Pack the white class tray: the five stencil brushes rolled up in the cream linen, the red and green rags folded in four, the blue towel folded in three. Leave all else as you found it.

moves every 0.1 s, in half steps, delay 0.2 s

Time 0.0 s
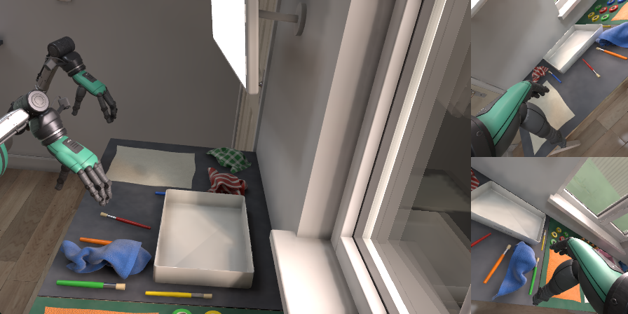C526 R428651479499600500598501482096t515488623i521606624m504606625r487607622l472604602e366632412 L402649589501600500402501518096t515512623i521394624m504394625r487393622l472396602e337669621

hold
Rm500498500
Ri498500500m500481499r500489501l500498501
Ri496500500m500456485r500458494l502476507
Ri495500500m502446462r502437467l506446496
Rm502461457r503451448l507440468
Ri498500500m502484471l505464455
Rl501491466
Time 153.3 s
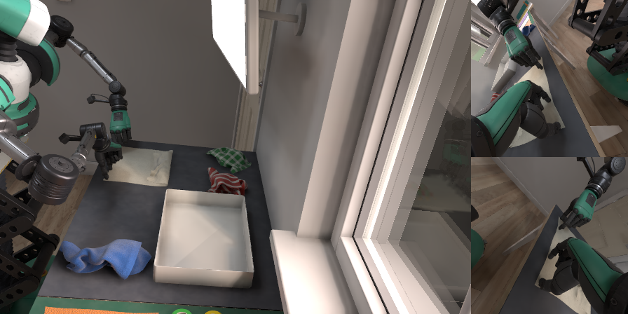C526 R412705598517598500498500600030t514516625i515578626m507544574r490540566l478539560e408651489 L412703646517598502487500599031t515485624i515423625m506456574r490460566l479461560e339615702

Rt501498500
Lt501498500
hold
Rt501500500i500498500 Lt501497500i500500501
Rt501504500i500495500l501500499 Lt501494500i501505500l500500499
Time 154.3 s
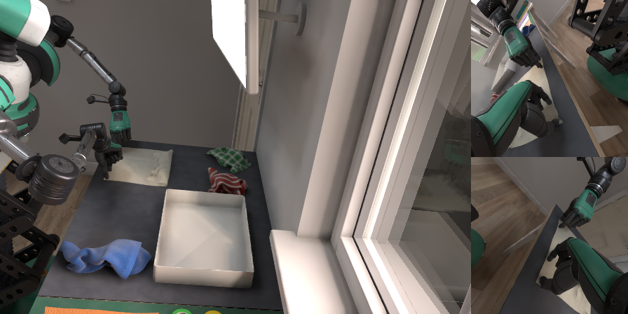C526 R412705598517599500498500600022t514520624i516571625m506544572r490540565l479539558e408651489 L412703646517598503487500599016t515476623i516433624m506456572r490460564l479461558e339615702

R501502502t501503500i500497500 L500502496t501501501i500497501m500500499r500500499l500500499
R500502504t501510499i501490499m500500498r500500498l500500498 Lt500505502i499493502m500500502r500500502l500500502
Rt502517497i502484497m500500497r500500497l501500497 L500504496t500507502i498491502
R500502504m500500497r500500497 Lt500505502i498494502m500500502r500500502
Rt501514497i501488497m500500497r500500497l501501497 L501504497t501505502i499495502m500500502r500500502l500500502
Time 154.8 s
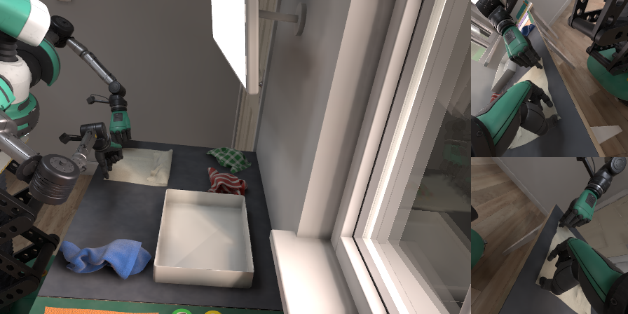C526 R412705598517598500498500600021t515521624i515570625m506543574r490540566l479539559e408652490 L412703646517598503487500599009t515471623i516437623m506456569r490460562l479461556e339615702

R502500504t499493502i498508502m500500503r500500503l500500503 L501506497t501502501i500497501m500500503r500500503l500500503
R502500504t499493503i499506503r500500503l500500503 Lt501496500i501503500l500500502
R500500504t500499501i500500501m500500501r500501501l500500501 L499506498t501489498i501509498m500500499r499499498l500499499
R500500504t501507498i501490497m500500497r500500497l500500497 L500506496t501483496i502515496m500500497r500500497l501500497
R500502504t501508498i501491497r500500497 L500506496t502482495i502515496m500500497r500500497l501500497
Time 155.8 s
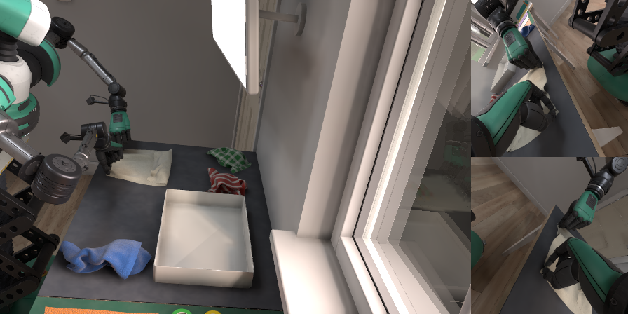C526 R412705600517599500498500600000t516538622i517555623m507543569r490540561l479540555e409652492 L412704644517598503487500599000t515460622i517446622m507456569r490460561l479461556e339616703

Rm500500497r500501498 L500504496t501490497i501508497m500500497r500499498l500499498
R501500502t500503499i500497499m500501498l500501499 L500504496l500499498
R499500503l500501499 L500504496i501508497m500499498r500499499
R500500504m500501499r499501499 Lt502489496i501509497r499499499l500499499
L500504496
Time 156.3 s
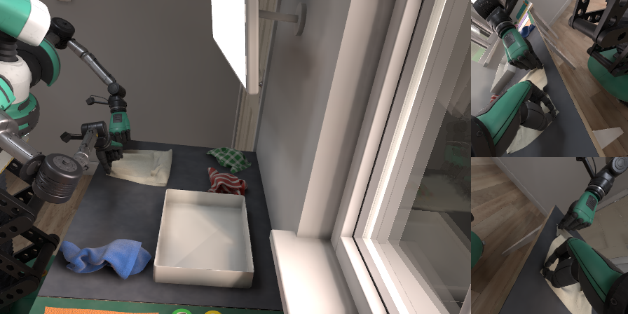C526 R412705601517599500498500600000t516538623i517554624m507544565r491541558l479541552e409652492 L412704643517598503487500599000t515460622i517446623m507456564r491459558l479459552e340617703

Rr499501499 Lr500499499
Rr500501499 Lt502488496r500499499
Li502509496r500498499
hold
R501500502 Li502510496
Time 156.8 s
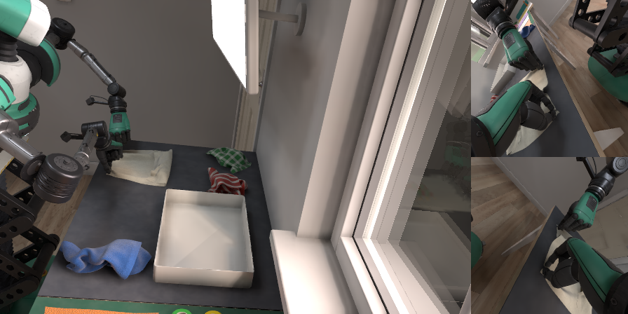C526 R412705602517599500498500600000t516539622i517553624m507545564r490542557l478541552e409652493 L412703643517598503487500599000t515460622i517447623m507455563r490458556l478458551e340617703

L499504498
hold
hold
hold
hold
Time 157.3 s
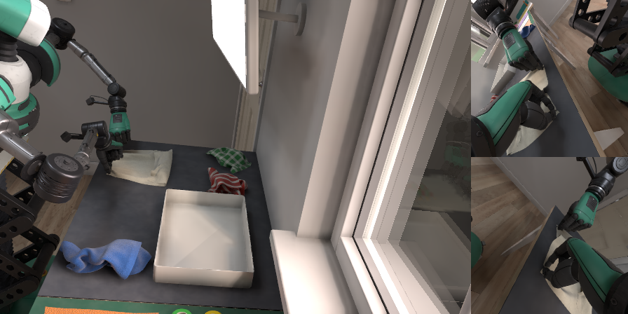C526 R412705602517599500498500600000t516539622i517553623m507545564r490542557l479541552e409652493 L412703643517598503487500599000t515460623i517447623m507455563r490457556l478458551e340617703

hold
hold
hold
hold
hold
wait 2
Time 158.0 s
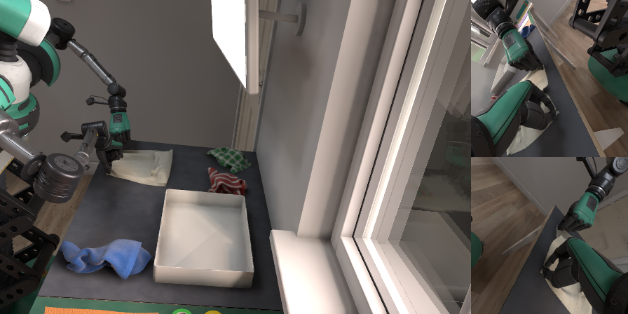C526 R412705602517599500498500600000t516539622i517553623m507545564r490542557l479541552e409652493 L412703643517598503487500599000t515460623i517447623m507455563r490457556l478458551e340617703

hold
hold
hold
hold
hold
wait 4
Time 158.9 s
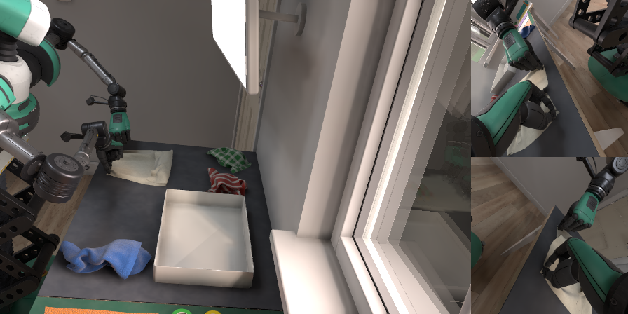C526 R412705602517599500498500600000t516539622i517553623m507545564r490542557l479541552e409652493 L412703643517598503487500599000t515460623i517447623m507455563r490457556l478458551e340617703

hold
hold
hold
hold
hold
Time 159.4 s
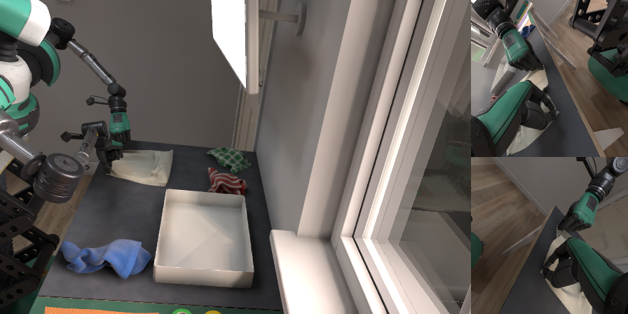C526 R412705602517599500498500600000t516539622i517553623m507545564r490542557l479541552e409652493 L412703643517598503487500599000t515460623i517447623m507455563r490457556l478458551e340617703

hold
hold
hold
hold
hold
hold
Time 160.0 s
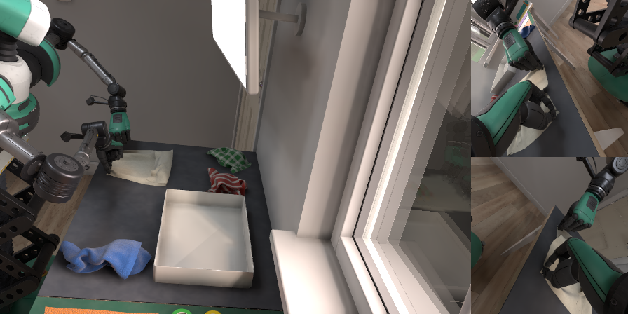C526 R412705602517599500498500600000t516539622i517553623m507545564r490542557l479541552e409652493 L412703643517598503487500599000t515460623i517447623m507455563r490457556l478458551e340617703

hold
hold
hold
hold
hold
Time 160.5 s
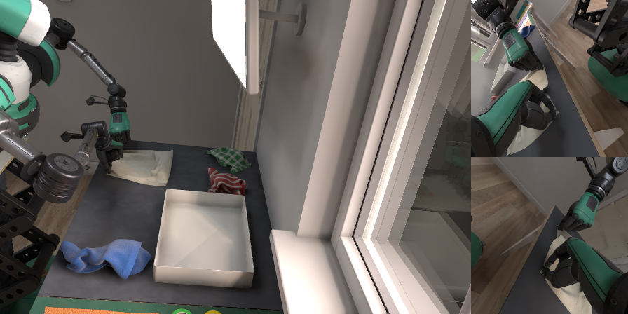C526 R412705602517599500498500600000t516539622i517553623m507545564r490542557l479541552e409652493 L412703643517598503487500599000t515460623i517447623m507455563r490457556l478458551e340617703

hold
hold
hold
R502494499 L500498500
R504486498 L501490502
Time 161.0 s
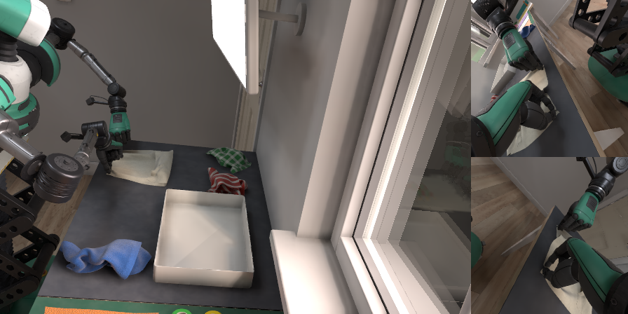C526 R412705602517599500498500600000t516539622i517553623m507545564r490542557l479541552e409652493 L412703643517598503487500599000t515460623i517447623m507455563r490457556l478458551e340617703

R505480498 L503482503500502500500
R505476496 L503476503t501493498i500506498
R505476498 L505474502500502500500t501497500i500501500
R508474498 L507474501t501497499
R513470500 L512470501i500503499
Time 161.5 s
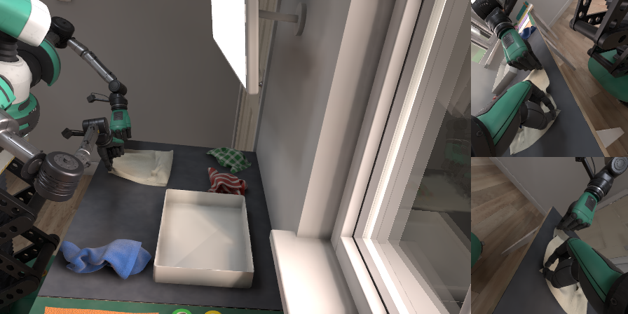C526 R413701601517598500498500600000t516539622i517553623m507545564r490542557l479541552e410651493 L413700643517598502488500599000t515459623i517446624m507455563r490457556l478458551e339616702

R518468501499500503500 L518466501499500503500t501497499r500500501
R524464500499500507500e510474502 L525464502499500507500
R533460500500502509500e510472502 L531462501500500509500
R538460500500500509500 L538460500500500509500m500500501
R540460501500500509500 L540460501498500510500
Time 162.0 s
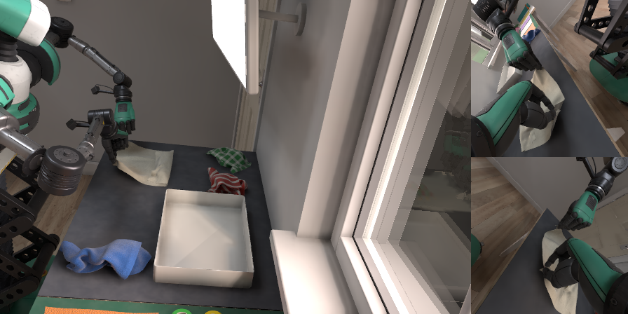C526 R417693601515599500498501600000t516539622i517553623m507545564r490542557l479541552e412646493 L417692643515599502488500599000t515459623i516446624m507455563r490457557l478458551e340617703

R542464501501500511500 L542464501498500510500
R542468501501500511500 L542468501499500512500
R545474502501500511500 L545474502499500512500t501495499i501505499
R547476503500500513500 L549478502500500513500t501496499i501504499m500500499r500500499
R552480503500500515500 L554480502500502515500t501494498i501506498
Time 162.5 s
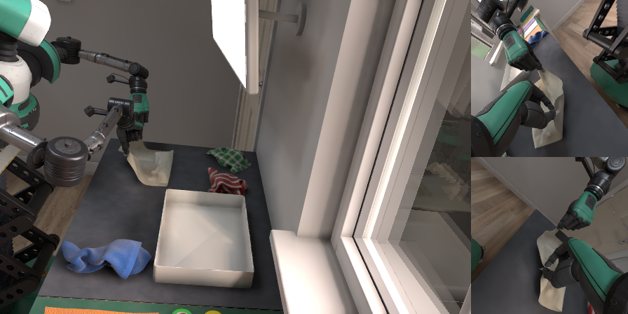C526 R428683602506600500499500600000t516539622i517553623m507545564r490542557l479541552e414641495 L427682644506600500488500599000t515459623i516446624m507455564r490457557l478458551e349635702

R555482501500500515500t500504499i501496499 L555480501500502515500t500495498i500505498
R557484500500502515500t500506498i501494498m500500499 L557482500500500515500t501493498i501506498
R557486500500502513500t500507498i501493498r500501499l500501499 L557484500500500513500t501493498i501507498
R554490502498500510500t500509497i501491497 L554490502500500509500t501491497i501508497
R551494501499500507500t501511497i502490496 L552494503501500506500t500500501i500500501m499501511r500503510l501502509
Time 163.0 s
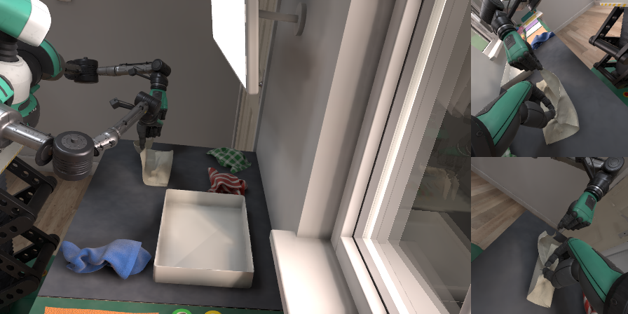C526 R443677602490600500499500600000t516539623i517553624m507545563r490542557l478541552e416640504 L443676645490600499488500599000t515457623i517447624m507455563r490457556l478458551e373650691

R547500501t501512496i502488495e507490530 L547498503t500499501i500501501
R545506502t501513496 L544504500t500499501i500502501
R542512501 L542512501501500497500t500498499i500503499l500500501
R536514501501500497500 L536514501t501490497i502510497m500500499r500500499l500500498
R521508502t501513495i502487495 L521508502i502510496m500500497r500500497
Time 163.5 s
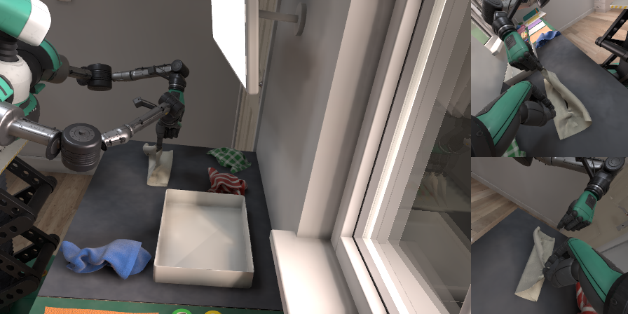C526 R455676603486599500499500600000t516539623i517553624m507545563r490543556l478542551e418638511 L455675645486599498488500599000t515458625i516446626m506457573r490460566l479461560e384650684

R504502500499500498500t501510496i502489496 L505502502501500497500t501495499i501505499l501500497
Rt500505498i501494498 Lm500500497r500500497
Rt500504499i501495499 Lm500500497r500500497l500500498
Lr500499498l500499498
Rr500500501l500499501 Li501504498l500499499
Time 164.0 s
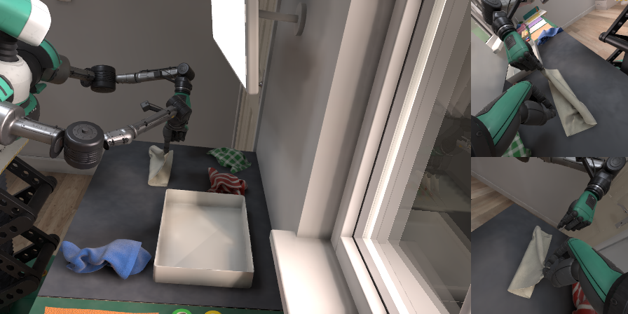C526 R460678603487599500499500600000t516539623i517553624m507545563r490543556l478542551e418639514 L460677645487599499489500599000t515458625i517447626m506456570r490460563l479461557e387650681

Rt500506498m500500501
Li500504498m500500501
hold
Lm501500500
Lm500500499
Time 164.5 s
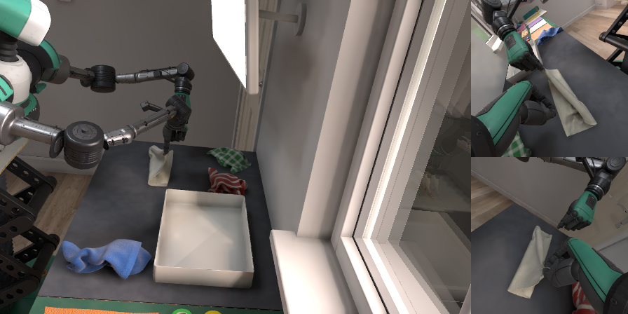C526 R460678603487599500499500600000t515539623i517553625m507545564r490543557l478541552e418639514 L460677646487599499489500599000t515458625i516447626m506457569r490459561l479460555e387650681

hold
R493498499 Lt500496498
R479498498500500496500 Li501504499
R470498496501500493500
R463498495501500493500
R461498496501500493500
R461500496499500494500t501507498i501494497
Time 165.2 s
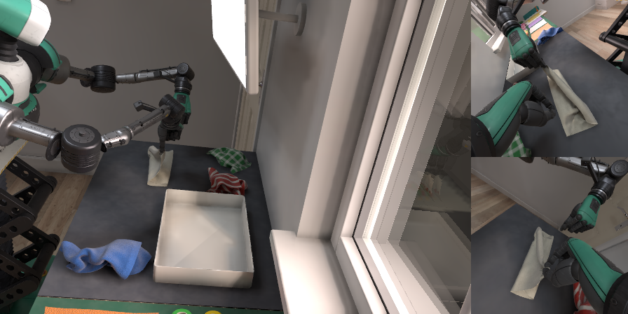C526 R455678603490600500499500600000t515539623i517553625m507545564r490543557l478541552e418639510 L460677646487599499488500599000t514458624i517446626m506457568r490459561l479460555e387650681

R461500496499500494500t501508498i501492497m500500499r500500499
R461502496501500493500t501510497i502490496
R459506497501500493500t501511496i502488495l501501499e494496472
R456510496498498492500t501510497i502490496 Lt501497499
R456510496500498491500t500505498i500494498
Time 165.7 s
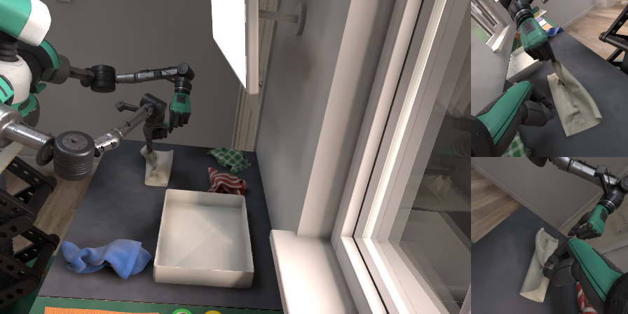C526 R445679602497600500499500600000t516540624i517553625m507545563r490543556l478541552e416641502 L460677646487599499488500599000t514458624i517447626m506457568r490459561l479460555e387650681

R456514496501500493500t501507498i501492497
R457516498499500494500t500505499i500494498
R462516498499500494500t501506498i501493497 Li501503499
R466512498499500494500i501493498
R471510498500500496500
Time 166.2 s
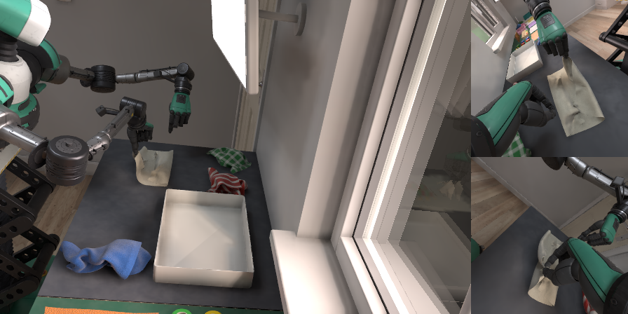C526 R434683600505600500498500600000t515540624i516553625m507545563r490543556l478542551e414641495 L460677645487599499488500599000t515458624i517447626m506457568r490459561l479460555e387650681

R479506498501500497500m500500501l500499501
R490504498 Lt500497498
R497500499
Rr499500501
hold
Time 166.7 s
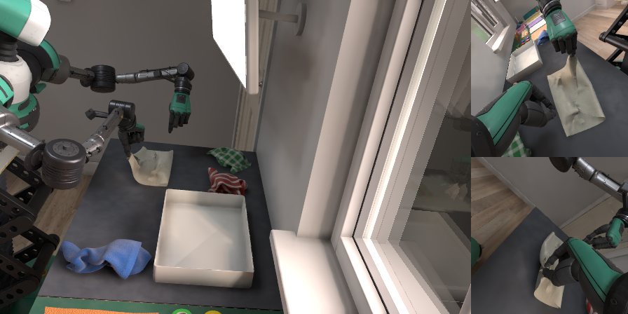C526 R429685600508600500499500600000t515539624i517553625m507545564r490543556l478541551e413642493 L460677645487599499488500599000t515458624i517447626m506457568r490459561l479460555e387650681

R500500500
Lt500496499
Lt500498500i500499500m500500501
Lt500511503i499485503m500500514
Lt499529504i500471504m499487540r500500502l500500501
Lt501543502i504455499m499457552l500501502
Lt501538498i505466497m501446538l500502503
Lt501527495i506479496m501457515r500500502l500501503
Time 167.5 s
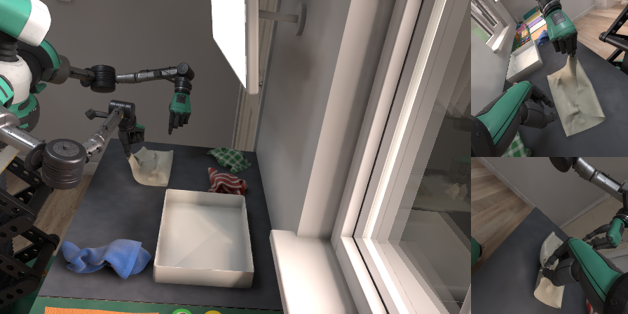C526 R429685600508600500499500600000t515539624i517553625m507545564r489543557l478541552e413642493 L460677646487599499488500599011t514471627i517431629m506457587r490459561l479460555e387650681

Li504491497m501479501
Lm500488499r500500502l500500502
Lm500493500r500500502
Li500497499
Lt500499500i500499500m500501500
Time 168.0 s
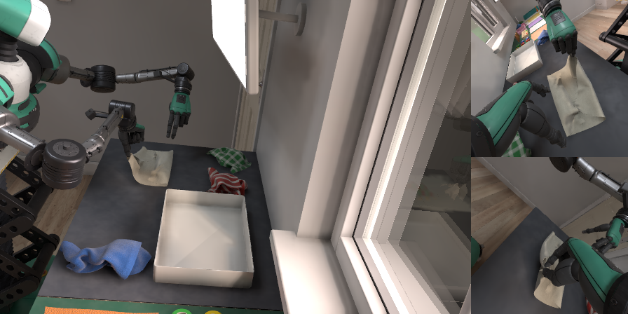C526 R429685600508600500499500600000t515539624i517553625m507545564r489543557l478541552e413642493 L460677646487599499489500599096t515512623i524397625m506398625r490459564l478461559e387650681

L494502501497500499500t500498501m500501500
L485504500494502496500t500491502i500506501m500506500r500500499l501500499
R500498500499500498500 L477506502492502493500t500494501i500503500m500503500r499500500
L471508504490502493500t500496501i500501500m501500500
R498500501 L467510504490502492500t500493501i500502500m500502500
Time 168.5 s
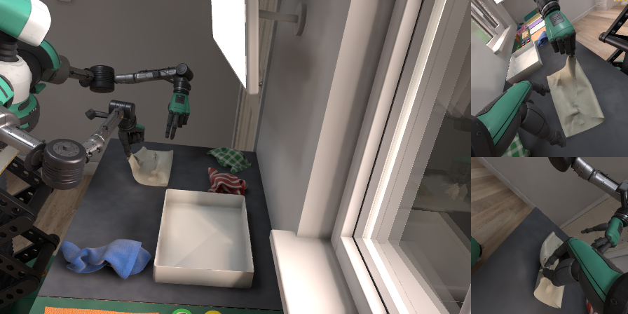C526 R429685600508600500499500600000t515539624i517553625m507545564r489543557l478541552e413642493 L458678645488599497489502599096t515509624i524398625m506396625r490459566l479461560e385651682

L467512504488500492500t500497500m500503500r500500501
L469512503488500492500t500497500i500505500m500505500
L469512503488502492500t500498499i500504500m500505500
L470512503488502492500t500497500i500504500m500505500
L477512502488500492500t500496500i500504500m500505500
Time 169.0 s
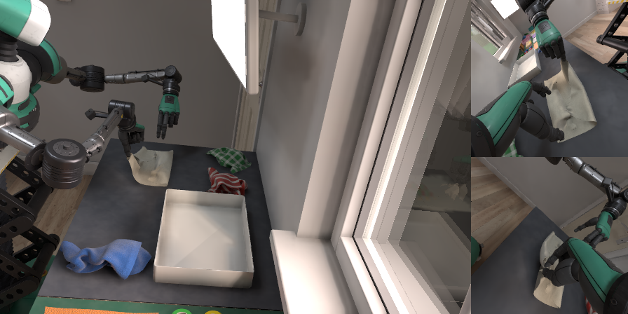C526 R429685600509600500499500600000t515539624i517553625m507545564r489543557l478541552e413642493 L450681646496599487491512599084t515502625i524403626m506401625r490460566l479461559e374654689

L481512502490498492500t500495500i500504500m500505500
L483512501490498493500i500504500m500505500
L486512498489498494500t500496500i500504500m500505500
L488514497490498493500t500496500i500504500m500505500
L488514497490498493500t500496500i500504500m500505500
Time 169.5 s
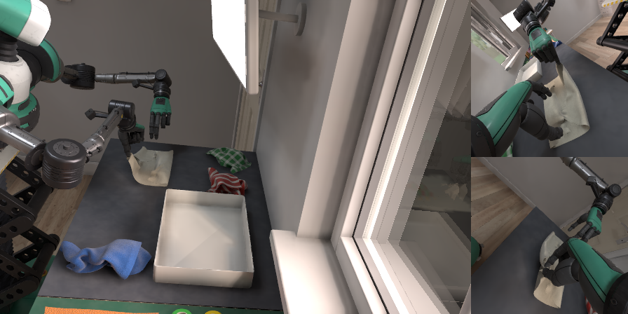C526 R429685600509600500499500600000t515539624i517553625m507545564r489543557l478541552e413642493 L444684646504597477492523597070t515495625i524410626m506409625r490460566l479461559e363655693

L488512499490498493500t500499500i500500499m500501500
L491510500490498493500t500494500i500503500m500503500r500500498
L492510497493500494500t500501500i500501500m500501500r500501500
L495506498497500497500t500494499i500504500m500504499r500500499
L497502499t500499500i500502500m500502500r500500501l500500501
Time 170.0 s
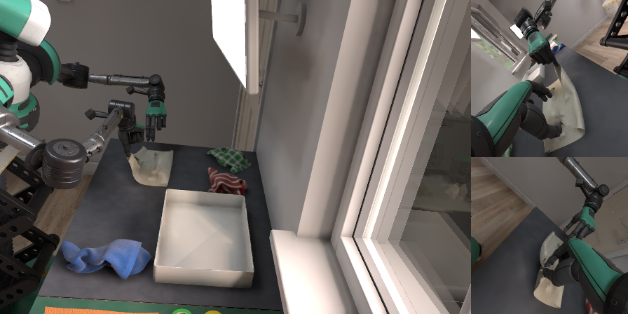C526 R429685600509600500499500600000t515539624i517553625m507545564r489543557l478541552e413642493 L442687645510594469492532594061t515490625i524414625m506415625r490460566l479461559e357655695

Lt500494500i500503500m500503500r500500499l500499500
Lt500502500i500501500m500500501r500500501
Lt500502500i500499500
L501506497504500500500i500499500m500499500l500500501
L505516491510498498500
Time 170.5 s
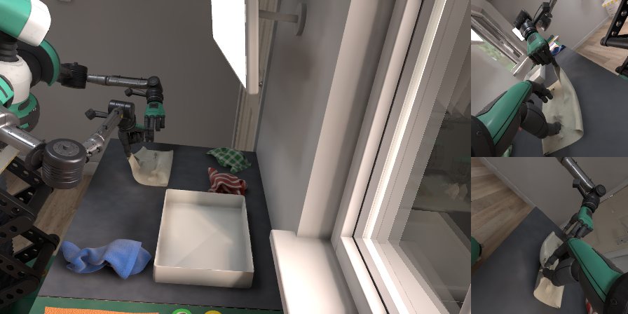C526 R429685600509600500499500600000t515539624i517553625m507545564r489543557l478541552e413642493 L441688645511594467492534594052t515486624i524419625m506419625r490460566l479461559e355656695

L507522486516498497500
L508526483522500495500
L508526483522500495500
L505526487519500498500e510498498
L505522491515498500500e508498498
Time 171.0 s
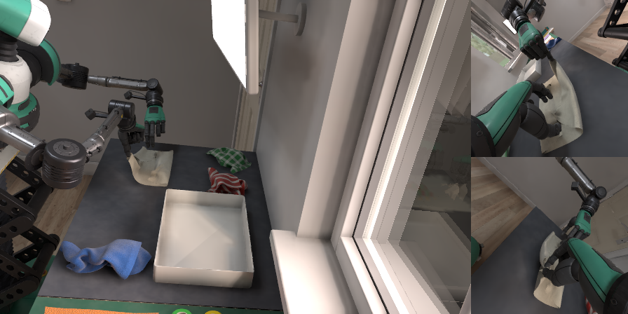C526 R429685600509600500499500600000t515539624i517553625m507545564r489543557l478541552e413642493 L443693643514597478492523597055t515488624i524418625m506418625r490460567l478461560e357656695

L503520497511500499500e505500498
L500518496506500499500
L499514498506500499500
L499514498506500499500
L499510498504500500500
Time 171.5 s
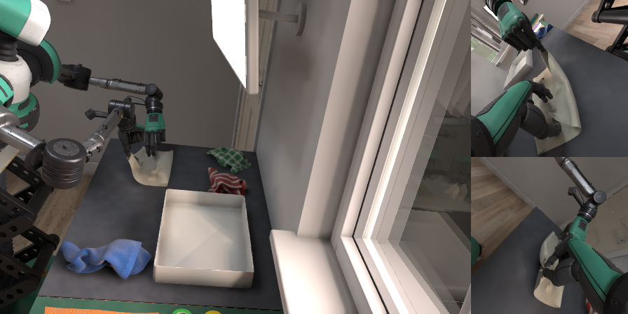C526 R429685600509600500499500600000t515539624i517553625m507545564r489543557l478541552e413642493 L444699641515598490492511599055t515488624i524418625m506418625r490460567l478461560e359656694

L499508498503500501500
hold
hold
Lt500499500i500501500m500501500
Lt500497500r500500499
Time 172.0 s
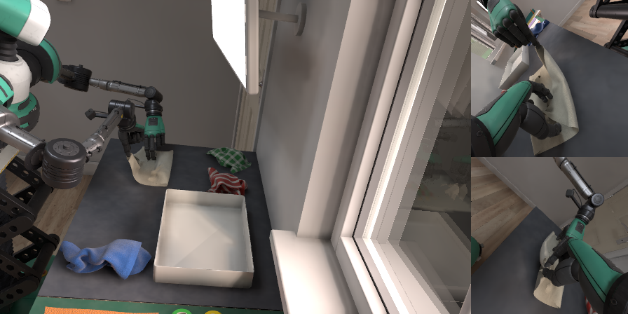C526 R429685600509600500499500600000t515539624i517553625m507545564r489543557l478541552e413642493 L444702641514599494492507599055t515488624i524418625m506418625r490460567l478461560e359657693

Lt500490499i500505500m500505499r500500498l501500498
Lt500496500i500502500m500502500r500500499l501500500
Lt500491499i500506500m500506499r500500498l500500498
Lt500501500i500501500m500500501r500500501l500500501
Lt500495500i500503500m500503500r500499500l500501500
Lt500502501i500502500r500500501l500500501
Lt500497500i500503500
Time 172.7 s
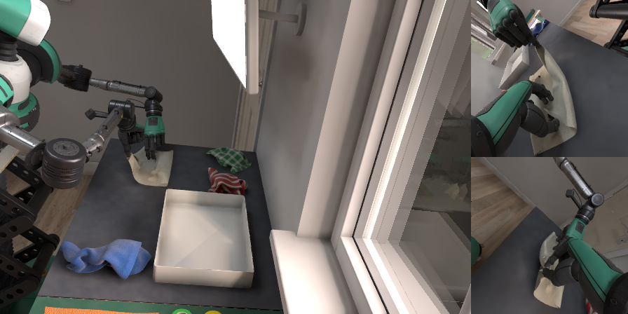C526 R429685600509600500499500600000t515539624i517553625m507545564r489543557l478541552e413642493 L444702641514599494492507599042t515480624i524423625m506423625r490460565l479461559e359657693

Lt501489498i500507499m500506499r500500498l500500498
Lt499500500i500501500m500501500r500500501l501500500
Lt500493499i500504500m500504500r500500499l501500500
Lt499504501i500499501m500499501r500500501l500500501
hold
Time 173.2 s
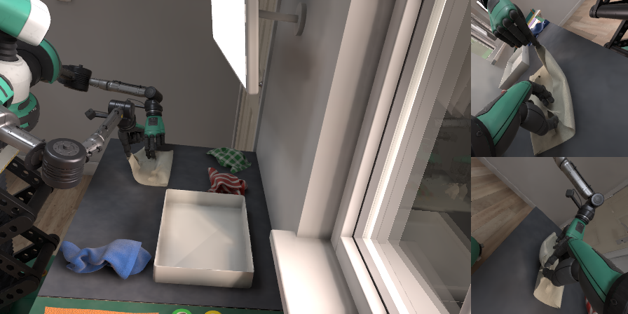C526 R429685600509600500499500600000t515539624i517553625m507545564r489543557l478541552e413642493 L444702641514599494492507599032t515475624i524428625m506427625r490460565l479461559e359657693

Lt500497500i500503500m500502500
Lt501489498i500506499m500506499r500500497l501500497
Lt501487497i499507498m500507498
Lt502483495i499510498m500510497r500500497
Lt501489496i499507498m500507498r500500497l501500498
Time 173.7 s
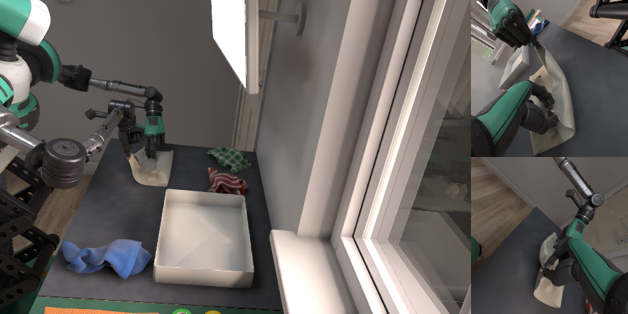C526 R429685600509600500499500600000t515539624i517553625m507545564r489543557l478541552e413642493 L444702641514599494492507599021t515468623i524433625m506432625r490460564l479461558e359657693

L500500500t501486495i499508498m500508498l500500498
Lt501492498i500506499r500500497l500500498
Lt501491496i500507498m500505498r500500497l500499498
Lt501491497i499509498m500505499l500499498
Lt501488495i498510497m500506499r500499498l500499498
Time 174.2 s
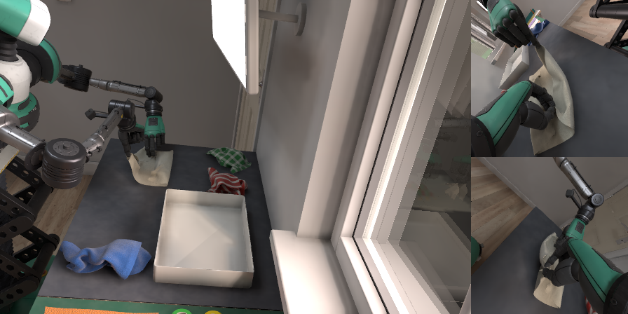C526 R429685600509600500499500600000t515539624i517553625m507545564r489543557l478541552e413642493 L444702641514599494492507599000t517453619i523441624m506443622r490460560l479461554e359657693

hold
Lt501488495i498512496m499506498l500499499
Lt501489495m499506497r499499499l500499499
Lm499506497
Lt502489495i499510496m500507497r500499499
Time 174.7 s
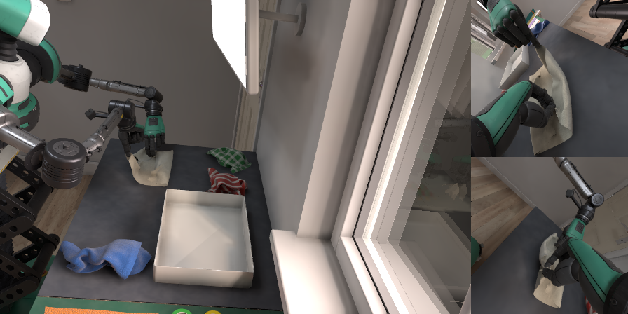C526 R429685600509600500499500600000t515539624i517553625m507545564r489543557l478541552e413642493 L444702641514599494492507599000t516449618i522445624m506446622r490459557l478459552e359657693

Lr500498499
Li498511496
Lt502489495m500506498
hold
Lt502488494i498512495
Lm499507497
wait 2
Lt503487494
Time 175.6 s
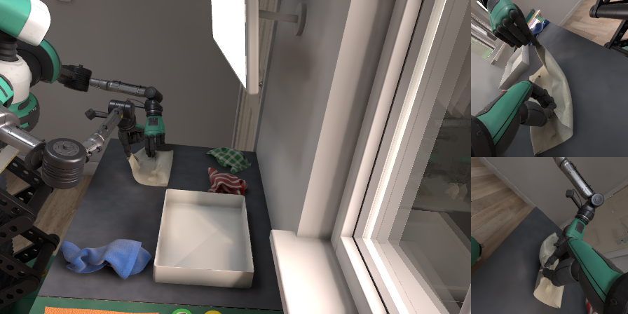C526 R429685600509600500499500600000t515539624i517553625m507545564r489543557l478541552e413642493 L444702641514599494492507599000t516448619i524445624m506448622r490457556l478458551e359657693

L500500500
hold
Li497512495m501505497
hold
L498496501
L497490503t501487493i496513495
L497484503502500499500t501487493
